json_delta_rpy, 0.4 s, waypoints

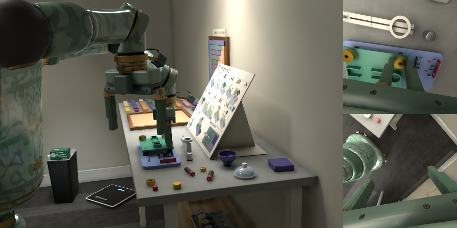R 444 -172 216, 0 0 -100, 89 -46 0, 110. L 499 236 56, 0 1 -100, 8 -100 -1, 23. Base. Camera 532 -935 414, -2 97 -22, 100 0 -5

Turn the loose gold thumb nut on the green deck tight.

{"right": {"position": {"x": 0.7, "y": -0.6, "z": -0.3}}, "left": {"position": {"x": 1.3, "y": -0.4, "z": -1.7}, "rotation": {"roll": 0.2, "pitch": 0.2, "yaw": -55.3}, "grip": 0.00}, "base": {"forward": 0.1, "left": -0.1, "turn_left": 0.0}}
